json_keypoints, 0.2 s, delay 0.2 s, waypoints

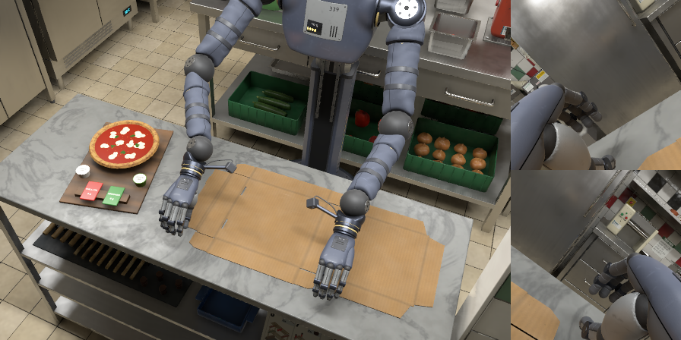R 781 -155 54, 49 5 -87, 87 8 49, 32, tips 16 27 123, 21 72 125, 4 76 125, -12 77 122, -27 79 110. L 804 245 55, 50 1 -87, -87 0 -50, 45, tips 15 -17 124, 21 -77 126, 4 -77 125, -12 -78 122, -27 -80 110. Base. Camera 1467 341 1149, -64 -26 -72, -39 92 1
{"right": {"points": [722.0, -160.5, 159.0, 758.2, -156.8, 41.7, 803.3, -152.6, 67.3], "thumb": [15.7, 26.8, 122.9], "index": [20.9, 71.6, 124.6], "middle": [4.1, 76.0, 124.6], "ring": [-12.4, 76.9, 121.7], "little": [-27.5, 79.0, 109.5]}, "left": {"points": [744.8, 244.6, 159.6, 776.3, 245.2, 39.4, 832.4, 245.2, 71.5], "thumb": [14.9, -17.2, 124.4], "index": [20.9, -76.9, 125.6], "middle": [4.2, -76.8, 125.3], "ring": [-12.4, -77.7, 121.7], "little": [-27.3, -79.7, 109.5]}, "base": [0.0, 0.0, 0.000]}

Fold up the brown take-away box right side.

{"right": {"points": [721.0, -160.0, 158.9, 752.4, -156.3, 38.8, 807.6, -151.3, 70.3], "thumb": [15.3, 17.3, 124.6], "index": [20.9, 76.1, 125.7], "middle": [4.1, 76.4, 125.7], "ring": [-12.4, 76.7, 121.7], "little": [-27.5, 78.9, 109.5]}, "left": {"points": [745.0, 244.4, 160.1, 775.3, 245.6, 39.4, 832.9, 245.5, 72.0], "thumb": [15.3, -15.9, 124.4], "index": [20.9, -78.0, 125.6], "middle": [4.2, -77.1, 125.4], "ring": [-12.4, -77.5, 121.6], "little": [-27.2, -79.6, 109.5]}, "base": [0.3, 0.0, 0.000]}
